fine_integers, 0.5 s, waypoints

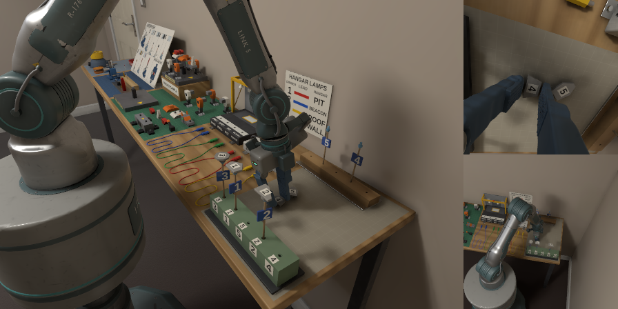R 528 -117 843, 17 -5 -98, 95 26 15, 28. Base. Camera 260 -640 1313, 22 83 -52, 96 -27 -2
52755,-11678,84321,18159,23495,930,2782,0,0,0

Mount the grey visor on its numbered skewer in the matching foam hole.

52672,-11683,83372,18156,23477,944,2783,-3,-6,-1
